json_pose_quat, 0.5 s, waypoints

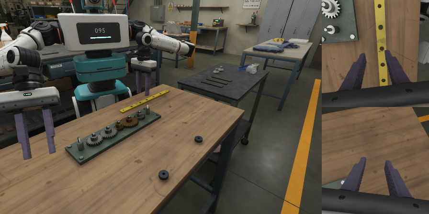R 650 -302 112, 59 -6 -80, -10 -99 0, 44. L 337 136 75, 4 -7 -100, -92 -40 -1, 44. Base. Camera 1112 -204 443, -76 44 -48, 49 87 2
{"right": {"position": [0.650, -0.302, 0.112], "rotation": [0.015, 0.949, -0.049, 0.312], "gripper": 0.044}, "left": {"position": [0.337, 0.136, 0.075], "rotation": [0.018, 0.836, -0.548, 0.037], "gripper": 0.044}, "base": [0.000, 0.000, 0.000]}

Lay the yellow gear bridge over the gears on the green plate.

{"right": {"position": [0.651, -0.302, 0.113]}, "left": {"position": [0.309, 0.176, 0.073], "rotation": [0.000, 0.813, -0.582, 0.001]}}
